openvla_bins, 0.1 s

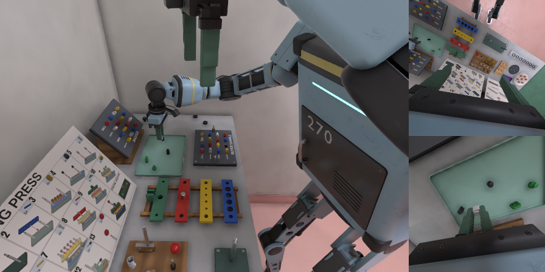R -193 -1 967, -2 82 58, -14 57 -81, 15. L -10 -114 346, -3 81 58, 25 57 -78, 110. Base. Camera 632, 2 -81 -58

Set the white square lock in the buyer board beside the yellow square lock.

147 129 128 126 127 125 1 128 128 128 128 128 128 255 128 128 128
